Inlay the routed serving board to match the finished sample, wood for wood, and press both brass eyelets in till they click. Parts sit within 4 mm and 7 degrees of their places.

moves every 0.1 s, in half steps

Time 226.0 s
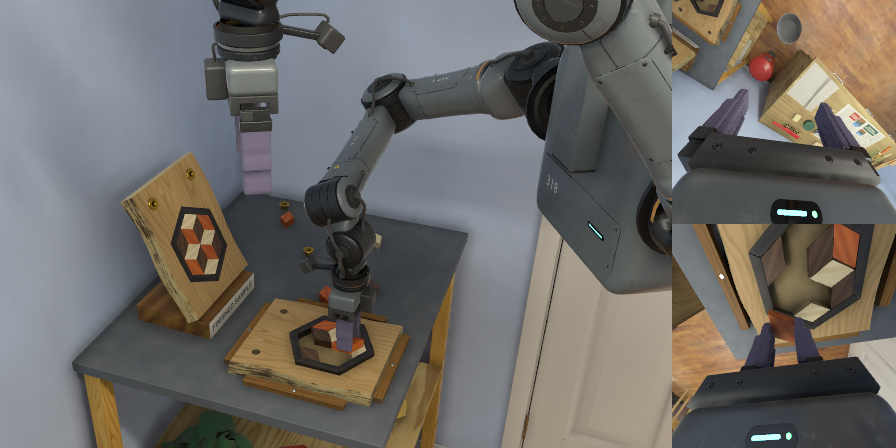C530 R510727534500600500534500594030e530634600 L479594444500600500518500402094e555536426

R485516508
R480524511
R478528510
R485528508
R492524506
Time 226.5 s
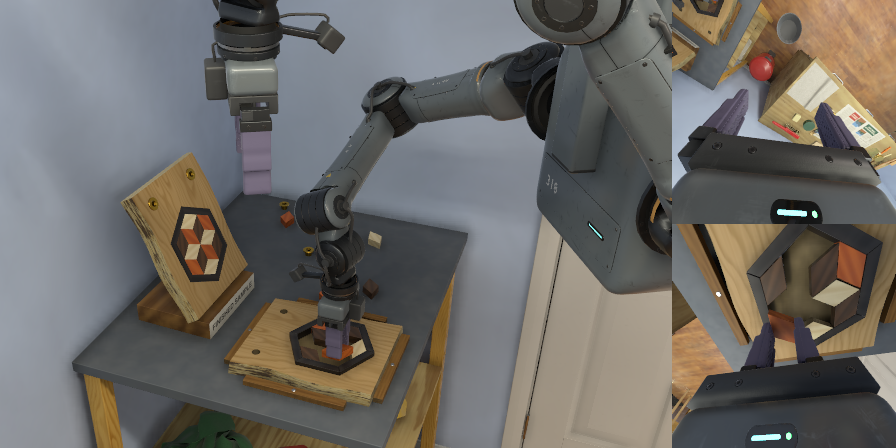C530 R506734536500600500534500594030e531636599 L479594444500600500518500402094e555536426

R497518503
R498512501
R499512498
R501512496
R501512496
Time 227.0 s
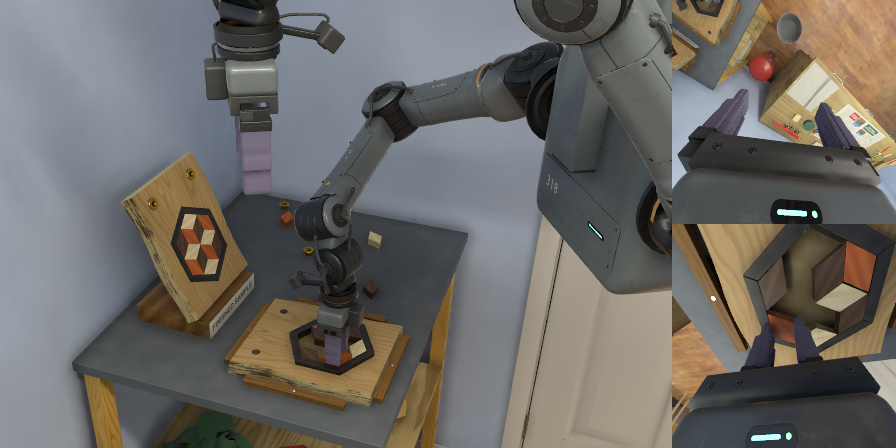C530 R506738536500600500534500594030e531638598 L479594444500600500518500402094e555536426

R501510496500498500510
R501506498500498500504
hold
hold
hold
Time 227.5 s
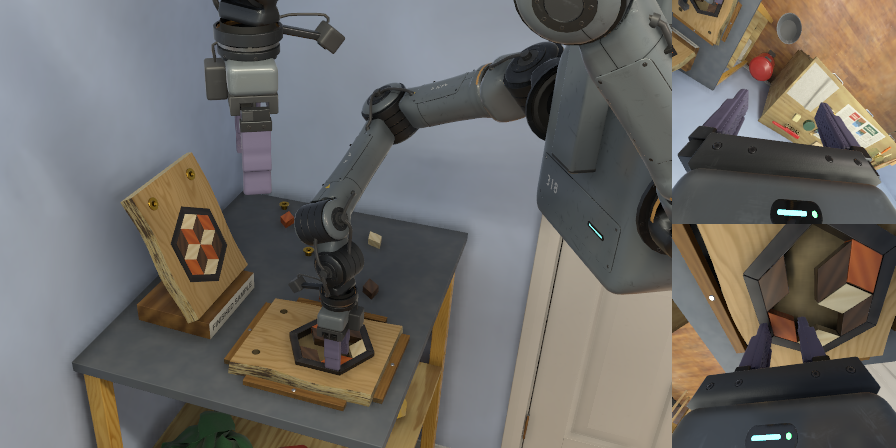C530 R506739536500600500533500594034e531639598 L479594444500600500518500402094e555536426

hold
hold
hold
R501486504500502500500
R503472518
R509474555500504500500
